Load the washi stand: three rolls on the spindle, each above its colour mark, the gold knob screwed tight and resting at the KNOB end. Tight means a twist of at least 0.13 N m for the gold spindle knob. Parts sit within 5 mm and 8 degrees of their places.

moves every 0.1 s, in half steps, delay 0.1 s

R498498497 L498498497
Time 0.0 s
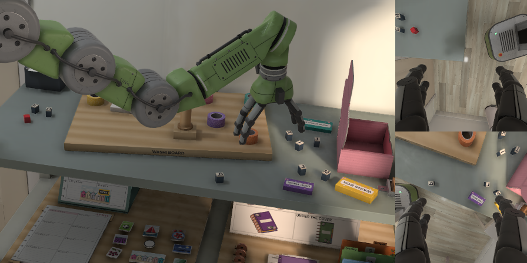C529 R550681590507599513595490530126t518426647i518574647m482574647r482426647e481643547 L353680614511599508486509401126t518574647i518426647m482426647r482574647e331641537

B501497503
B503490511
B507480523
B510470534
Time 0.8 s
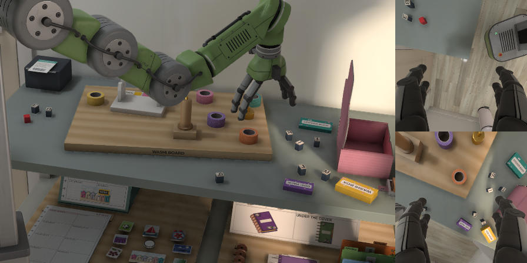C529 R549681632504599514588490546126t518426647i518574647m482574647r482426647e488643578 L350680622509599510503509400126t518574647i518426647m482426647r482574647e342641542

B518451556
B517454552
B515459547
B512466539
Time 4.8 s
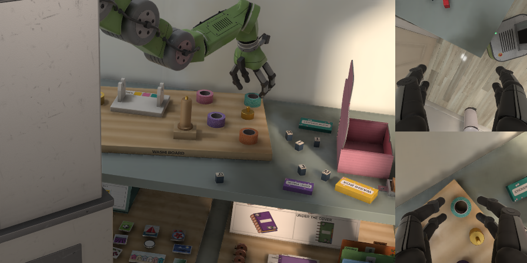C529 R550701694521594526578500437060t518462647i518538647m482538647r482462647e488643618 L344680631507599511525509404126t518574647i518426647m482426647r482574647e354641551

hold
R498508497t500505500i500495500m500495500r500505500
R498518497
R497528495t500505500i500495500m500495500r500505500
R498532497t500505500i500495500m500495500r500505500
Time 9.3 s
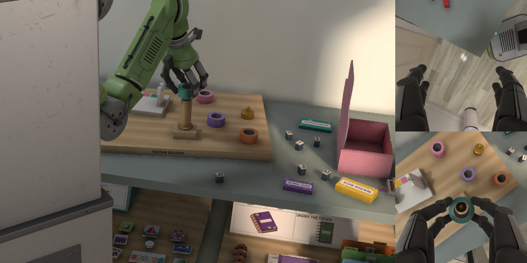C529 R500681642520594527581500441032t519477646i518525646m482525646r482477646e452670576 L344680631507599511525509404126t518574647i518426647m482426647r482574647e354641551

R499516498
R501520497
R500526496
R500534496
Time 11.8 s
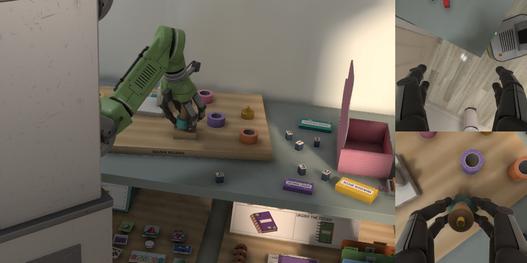C529 R501703642520594527581500441035t518475647i518527647m482526646r482475646e447677568 L344680631507599511525509404126t518574647i518426647m482426647r482574647e354641551

Rt500498500i500502500m500502500r500498500
Rt500494500i500505500m500506500r500495500
Rt500489500i500509500m500510500r500489500
R499498498i500507500m500508500r500492500
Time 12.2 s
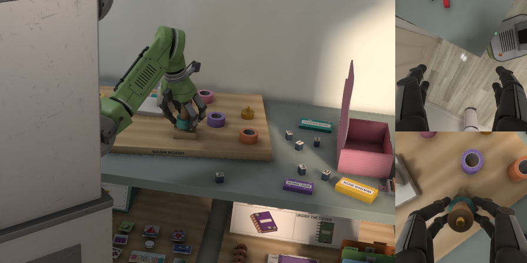C529 R501703642520594527581500441043t519471647i518530647m482530646r482472646e447677568 L344680631507599511525509404126t518574647i518426647m482426647r482574647e354641551

Rt500495500i500503500m500504500
hold
Rt500501500m500499500
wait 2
R501486497t500497500i500504500m500503500r500496500
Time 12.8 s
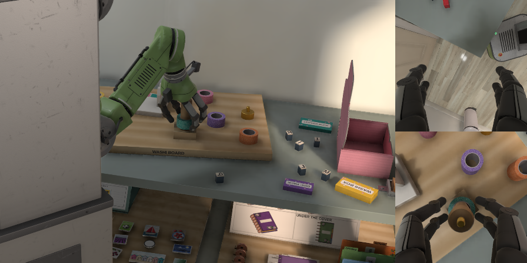C529 R501703642520594527581500441054t519465647i518535647m482535646r482465646e447677568 L344680631507599511525509404126t518574647i518426647m482426647r482574647e354641551

R501472497
R499448498
R499426498
R500408500
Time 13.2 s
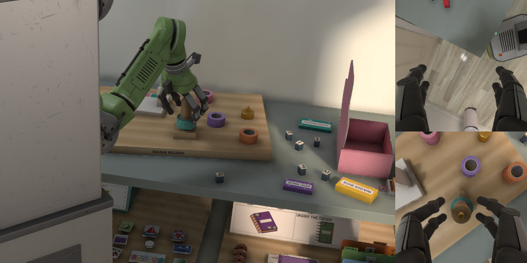C529 R500693642520594528581500441060t519462647i518538647m482538646r482462646e449674572 L344680631507599511525509404126t518574647i518426647m482426647r482574647e354641551

R501408506498498501500
R511442538498496501500
R520486572500494500500
R524518591500494500500
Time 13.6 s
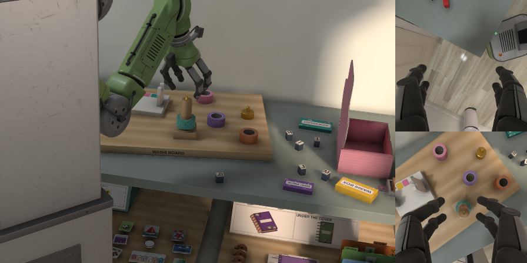C529 R503681650519594527582500443060t519462647i518538647m482538646r482461646e456668582 L344680630507599511525509404126t518574647i518426647m482426647r482574647e354641551

R525532592500494500500
R525536592502492499500
R524534591502492499500
R524534591503492498500
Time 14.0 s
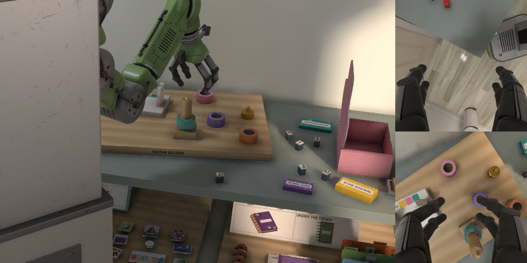C529 R508688670517595527585500447060t519462647i518538647m482538646r482461646e463666595 L344680631507599511525509404126t518574647i518426647m482426647r482574647e354641551

R524536591504492500500
R524536591503494498500
R523534584503494498500
R518532561
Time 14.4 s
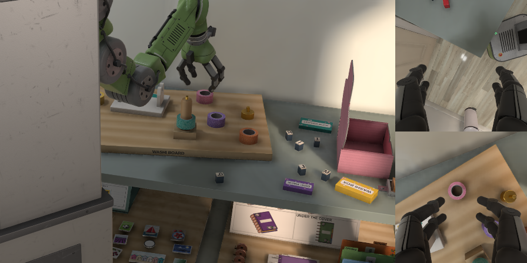C529 R513696690516595528587500451060t519462647i518538647m482538646r482461646e468660608 L344680631507599511525509404126t518574647i518426647m482426647r482574647e354641551

R511528538502496499500
R505518516
R501508502
hold
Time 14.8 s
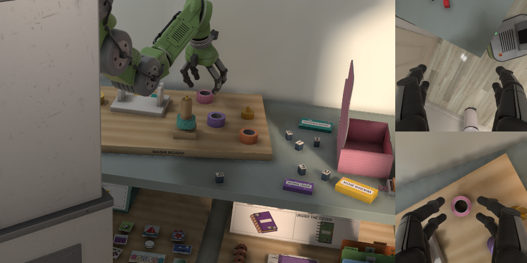C529 R514701695515594529588500453060t519462647i518538647m482538646r482461646e469658611 L344680631507599511525509404126t518574647i518426647m482426647r482574647e354641551

hold
hold
R500508500t500503500i500497500m500497500r500503500
R499518498t500505500i500495500m500495500r500505500
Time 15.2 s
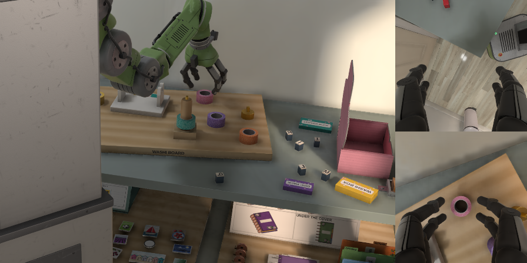C529 R514702696515594529588500453058t519463647i518538647m482537646r482462646e469659611 L344680631507599511525509404126t518574647i518426647m482426647r482574647e354641551

R500528496t500505500
R501534497t500505500i500495500m500495500r500505500
R501530497t500506500i500495500m500495500r500505500
R498522497t500506500i500495500m500495500r500505500
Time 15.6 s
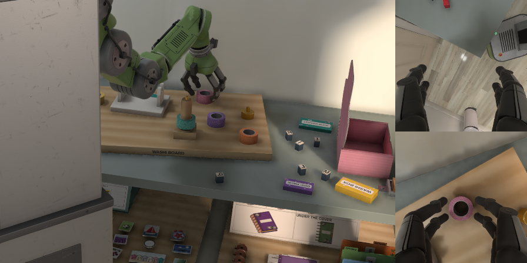C529 R515709696516594529588500453048t519469647i518533647m482532647r482467646e469660610 L344680631507599511525509404126t518574647i518426647m482426647r482574647e354641551

R498510497t500506500i500495500m500495500r500505500
R499502498t500506500i500495500m500495500r500505500
Rt500506500i500495500m500495500r500505500
Rt500506500i500495500m500495500r500504500
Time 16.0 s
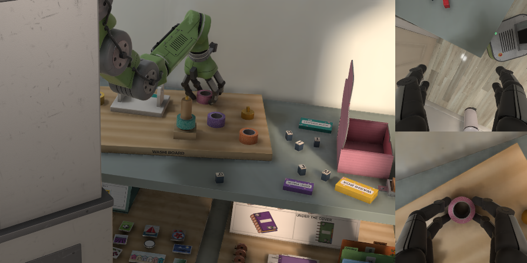C529 R514710696516594529588500453037t519475647i518528647m482528647r482473646e468660610 L344680631507599511525509404126t518574647i518426647m482426647r482574647e354641551

Rt500500499i500500499m500499500r500504500
Rm500501500r500504500
Rt500503499i500498500m500499500r500500501
Rt500510498i500489498m500490498r500508498
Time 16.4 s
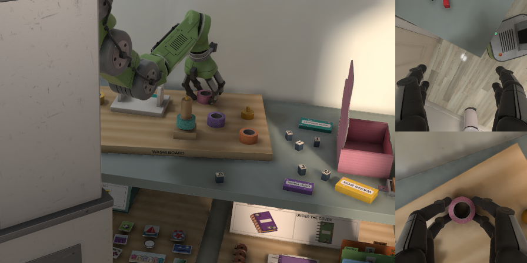C529 R514710696516594529588500453036t519476647i518528647m482528647r482475647e468660610 L344680631507599511525509404126t518574647i518426647m482426647r482574647e354641551

Rt500516496i500480495m500481495r500517495
Rt500518493i500474491m500474491r500524491
R501498497
R500488496r500521492
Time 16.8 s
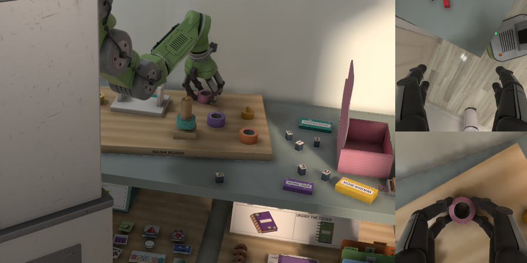C529 R514710695516594529588500453030t519479646i518525646m482525646r482478646e468660610 L344680631507599511525509404126t518574647i518426647m482426647r482574647e354641551

R499474494t499511497i500483495m500484496r500513496
R494452483502502499500
R490438464
R484438442500504500500t500513496m500483495r500515495
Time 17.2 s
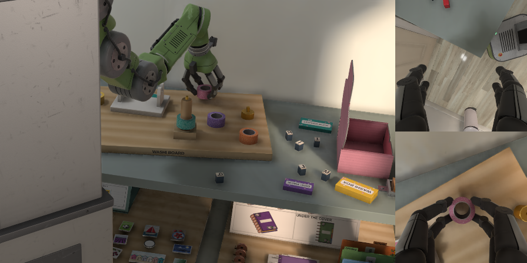C529 R513702692516594530588500452031t519478647i518525646m482526646r482478646e467661607 L344680631507599511525509404126t518574647i518426647m482426647r482574647e354641551

R480444421500506500500t500515495i500480494m500480494r500518494
R477450411498506501500t500516494i500478493m500478493r500520493
R477452407498508501500t500517494i500476492m500477492r500521492
R475454408498508501500
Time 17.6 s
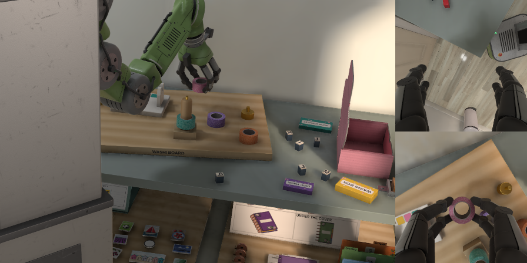C529 R509691675518594529585500448030t519479647i518525646m482525646r482478646e463666596 L344680630507599511525509404126t518574647i518426647m482426647r482574647e354641551

R475454408498506501500
R478454408498506501500
R478456408498508501500
R477458411498508501500
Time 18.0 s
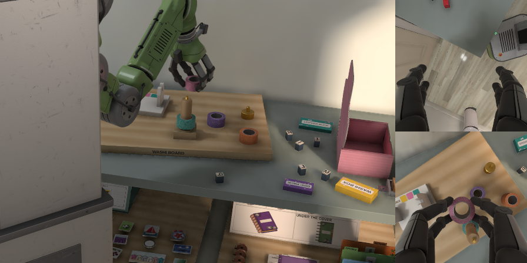C529 R504681655519594528583500444030t519479647i518525646m482525646r482478646e457667585 L344680631507599511525509404126t518574647i518426647m482426647r482574647e354641551

R478466417498506501500
R485492439
R492516463498502501500
R495520484t499514495i500480494m500481494r500517494
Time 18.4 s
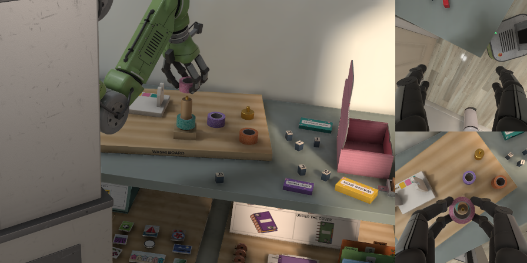C529 R500679642520594528581500442030t519479647i518525646m482525646r482478646e452667576 L344680630507599511525509404126t518574647i518426647m482426647r482574647e354641551

R499512494498502501500t499512496i500484495m500485496r500514496
hold
hold
Rr500514495
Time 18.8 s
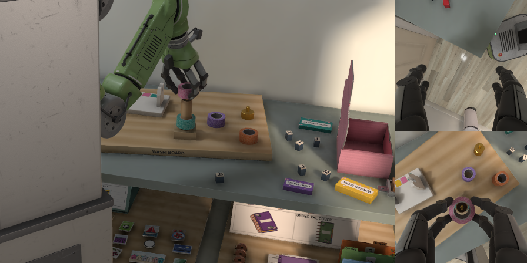C529 R500680642520594527581500441030t519479647i518525646m482526646r482478646e452667575 L344680631507599511525509404126t518574647i518426647m482426647r482574647e354641551

hold
hold
R501506497
R501514497
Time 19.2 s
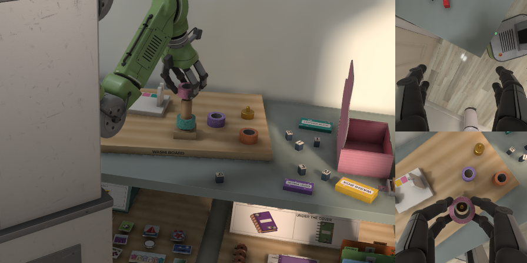C529 R500681642520594527581500441030t519479647i518525646m482526646r482478646e452668575 L344680631507599511525509404126t518574647i518426647m482426647r482574647e354641551

R501518497
R501520497e493506492
R501526497e490506487
R498538497
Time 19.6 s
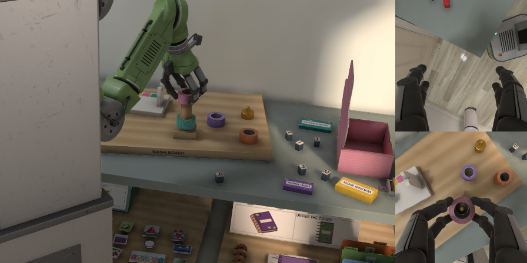C529 R501686642520594527581500441030t519479647i518525646m482526646r482478646e450669573 L344680631507599511525509404126t518574647i518426647m482426647r482574647e354641551

R498546497
R501548497
R501534497
R499518498
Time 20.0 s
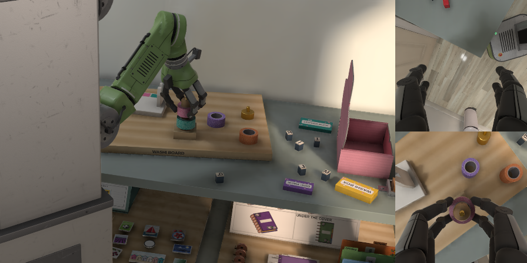C529 R500696642520594527581500441030t519479647i518525646m482526646r482478646e448672570 L344680631507599511525509404126t518574647i518426647m482426647r482574647e354641551

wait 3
Rt500506498i500491498m500492498r500507498
Rt500499500i500499500m500499500r500501500
Ri500501500m500501500r500499500
Rt500499500i500501500m500502500r500499500
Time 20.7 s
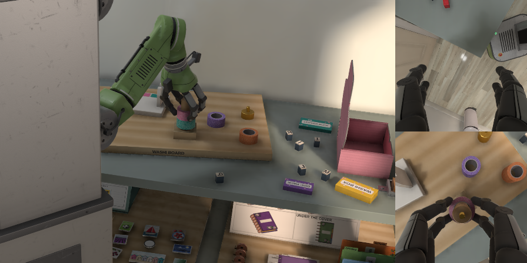C529 R500696642520594527581500441034t519477647i518527647m482527647r482476647e448672570 L344680631507599511525509404126t518574647i518426647m482426647r482574647e354641551

Rt500499500i500502500m500502500r500498500
R501500497t500498500i500502500m500502500r500498500
Rt500489500i500509500m500508500r500491500
Rt500486500i500510500m500511500r500489500
Rt500491500i500507500m500507500r500492500
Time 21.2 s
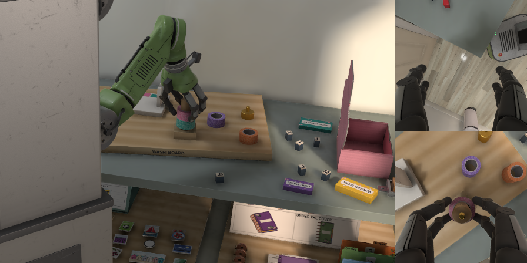C529 R500697642520594527581500441045t519470647i518532647m482532647r482471647e448672570 L344680631507599511525509404126t518574647i518426647m482426647r482574647e354641551

Ri500502500m500502500
Ri500499500m500498500
Rt500501500
hold
Ri500499500
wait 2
R498484497t500497500i500503500m500503500r500496500
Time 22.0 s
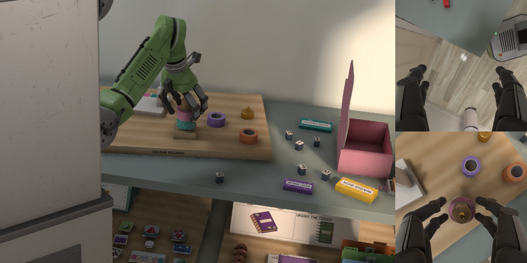C529 R500697642520594527581500441055t519465647i518535647m482535647r482465647e448672570 L344680631507599511525509404126t518574647i518426647m482426647r482574647e354641551

R498468497
R499440498500496500500
R496420500498488497500
R485420507491462489500
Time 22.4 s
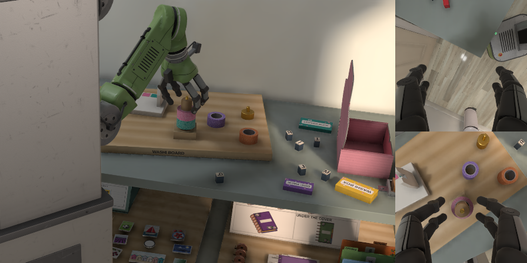C529 R500685642520594527583499444060t519462647i518538647m482538647r482462647e450668573 L344680631507599511525509404126t518574647i518426647m482426647r482574647e354641551

R473436514486432480500
R465466519481412476500
R461494521480404475500
R462506523479402473500
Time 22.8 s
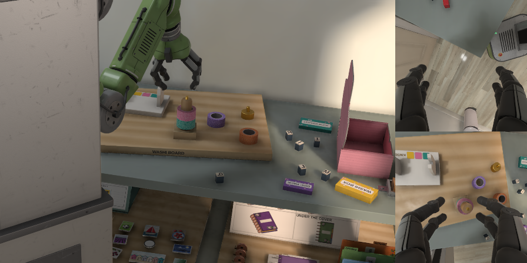C529 R492677647520594527597477511060t519462647i518538647m482538647r482462647e451666577 L344680631507599511525509404126t518574647i518426647m482426647r482574647e354641551

R462508523479402473500
R462508523479400473500
R461510521479400473500
R461508521479400473500
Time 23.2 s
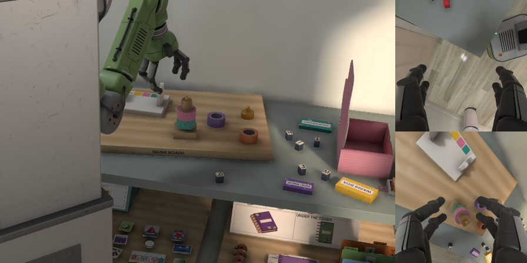C529 R484680652520594526556467576060t519462647i518538647m482538647r482462647e450668579 L344680631507599511525509404126t518574647i518426647m482426647r482574647e354641551

R461508521479400473500
R462508523480400475500
R462508523479400473500
R461508521481400472500
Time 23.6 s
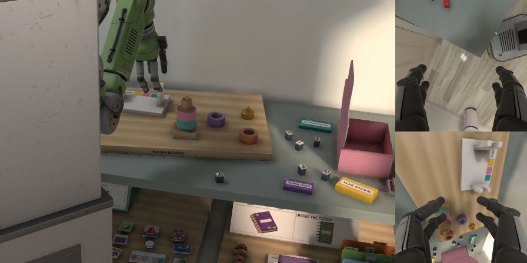C529 R477682657519595526492475597060t519462647i518538647m482538647r482462647e449671583 L344680631507599511525509404126t518574647i518426647m482426647r482574647e354641551

R461508521479400473500
R461508521479400473500
R461508521480400475500
R462508523480400475500
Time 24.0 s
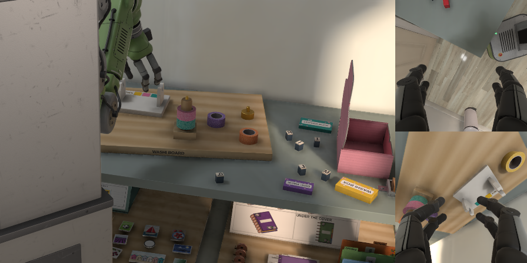C529 R468684662519595526425497566060t519462647i518538647m482538647r482462647e447672586 L344680631507599511525509404126t518574647i518426647m482426647r482574647e354641551

R462508523479400473500
R461508521481400472500
R461508521482400474500
R461506521480400475500
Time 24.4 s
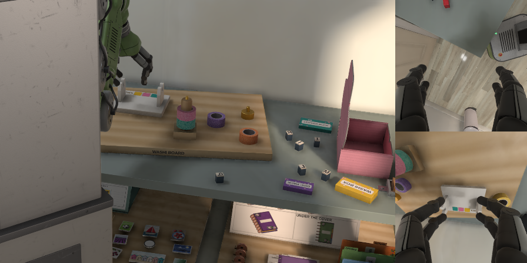C529 R460686667519595526402521497060t519462647i518538647m482538647r482462647e445673590 L344680631507599511525509404126t518574647i518426647m482426647r482574647e354641551

R460506522479398473500
R461508521479398473500
R461508521482400474500
R461508521482400474500
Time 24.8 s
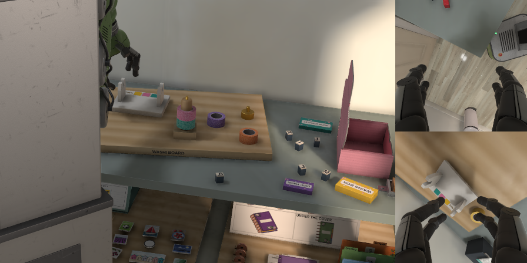C529 R452688673519595525438531429060t519462647i518538647m482538647r482462647e443673594 L344680631507599511525509404126t518574647i518426647m482426647r482574647e354641551

R461506521482400474500
R461506521479398473500
R461506521480400475500
R462508523482400474500
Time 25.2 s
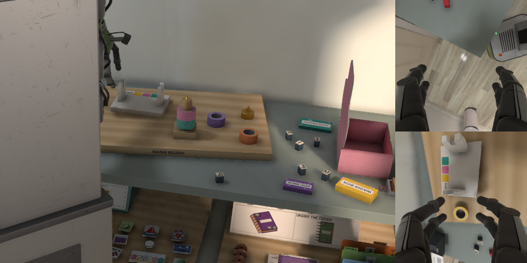C529 R443690678519595525509523403060t519462647i518538647m482538647r482462647e440672598 L344680631507599511525509404126t518574647i518426647m482426647r482574647e354641551

R462508523482400474500
R465514519483404475500
R468524517485414479500
R478534511489444486500
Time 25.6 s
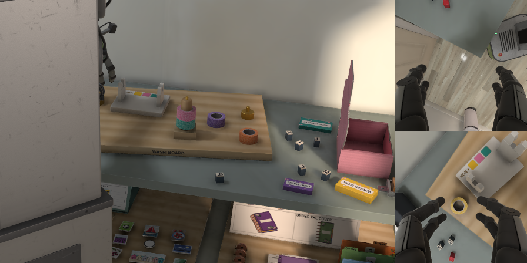C529 R436694683518595525573504431060t519462647i518538647m482538647r482462647e437671600 L344680631507599511525509404126t518574647i518426647m482426647r482574647e354641551

R492524502496476493500
hold
R500498496
hold
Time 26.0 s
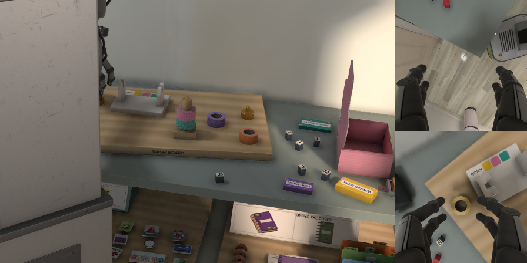C529 R435698684518595525580501439060t519462647i518538647m482538647r482462647e437672600 L344680631507599511525509404126t518574647i518426647m482426647r482574647e354641551

hold
R499504498500508500500t500503500i500497500m500497500r500503500
R499512498500516500500t500505500i500495500m500495500r500505500
R499520498500524500500t500505500
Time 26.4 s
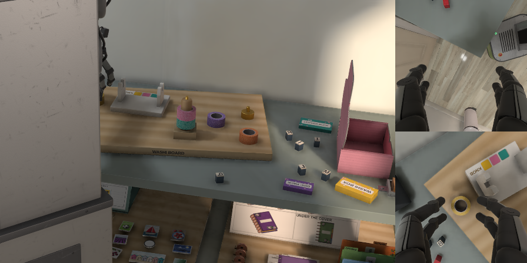C529 R435700684520595523574501433054t519465647i518535647m482535647r482464647e436671600 L344680631507599511525509404126t518574647i518426647m482426647r482574647e354641551

R496530498500532500500t500506500i500495500m500495500r500505500
R496536498502532499500t500506500i500495500m500495500r500505500
R499538498502526499500t500506500i500495500m500495500r500505500
R499532498500514500500t500506500i500494500m500494500r500505500
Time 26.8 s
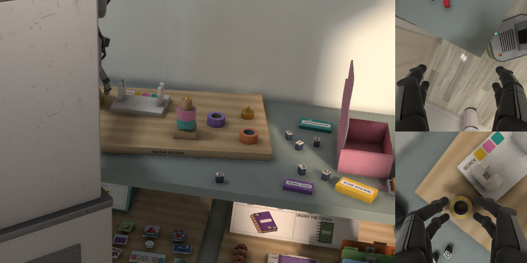C529 R435708684525595519559500419042t519472647i518530647m482530647r482470647e435671600 L344680631507599511525509404126t518574647i518426647m482426647r482574647e354641551

R499522498500506500500t500506500i500494500m500494500r500505500
R501510497t500506500i500494500m500494500r500505500
Rt500501500i500494500m500499500r500505500
R500500496t499504499i500495499m500495499r500504499
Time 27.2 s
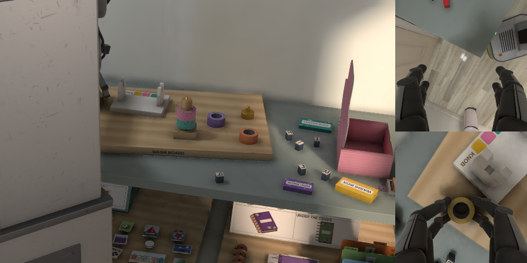C529 R435710684525595518558500418034t519475648i518526647m482527647r482473647e435671600 L344680631507599511525509404126t518574647i518426647m482426647r482574647e354641551

Rt499510497i500487496m500486496r500512497
Rt500517494i500479492m500477492r500521493
Rt500518493i500476491m500475491r500523492
hold
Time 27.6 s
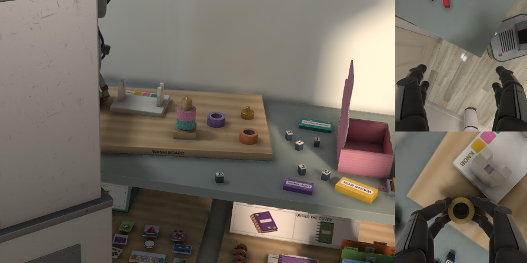C529 R435710684525595518558500418029t519478646i518524646m482525646r482476646e435671600 L344680631507599511525509404126t518574647i518426647m482426647r482574647e354641551

hold
R499486498
R499468498
R501442497
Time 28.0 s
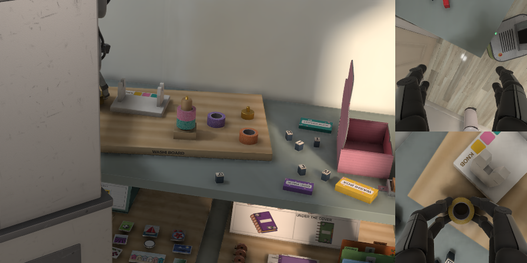C529 R435706684525595518558500418029t519478646i518524646m482524646r482476646e435671600 L344680631507599511525509404126t518574647i518426647m482426647r482574647e354641551

R504424495
R509434492500504500500
R513458490
R516472488500506500500
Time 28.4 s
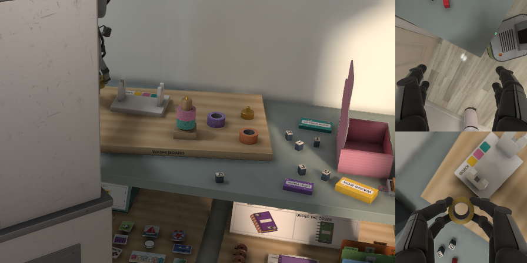C529 R436695683526595518557501418029t519478646i518524646m482524646r482476646e435669603 L344680631507599511525509404126t518574647i518426647m482426647r482574647e354641551

R514474489500506500500
R514472489
R514474489498504501500
R520472483498508501500
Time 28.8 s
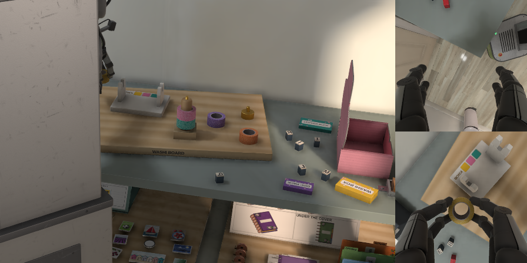C529 R440690681526595517554501416029t519478646i518524646m482524646r482476646e436668604 L344680631507599511525509404126t518574647i518426647m482426647r482574647e354641551

R547468465500516500500
R576466448500524500500
R589468442501528502500
R591472441500530500500
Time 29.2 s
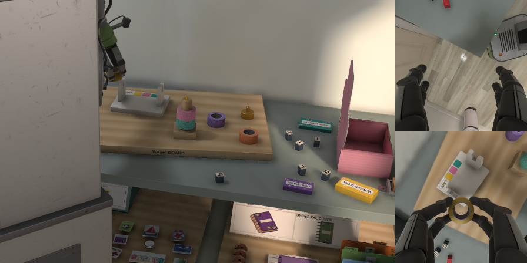C529 R454684671527595512540501408029t519478646i518523646m482524646r482476646e441661596 L344680630507599511525509404126t518574647i518426647m482426647r482574647e354641551

R589476442500530500500
R587478443500530500500
R589478442499530498500
R591478441499530498500
